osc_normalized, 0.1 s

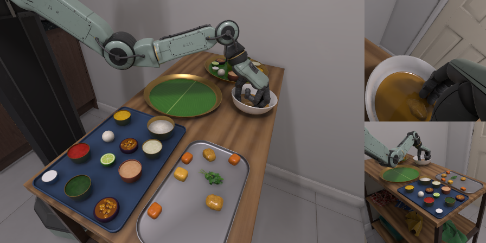R 696 458 43, 0 0 -100, 98 18 0, 47, tips 19 23 149, 31 89 150, 8 88 150, -14 49 78. Base. Camera 874 -172 456, -46 60 -65, 77 63 4

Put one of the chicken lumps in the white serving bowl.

[0.000, 0.000, 0.000, 0.000, 0.000, 0.000, 0.19, 0.000, 0.000, 0.000, 0.000, 0.000, 0.000, 0.000, 0.000, 0.000, 0.000, 0.000, 0.000, 0.000, 0.000, 0.000]
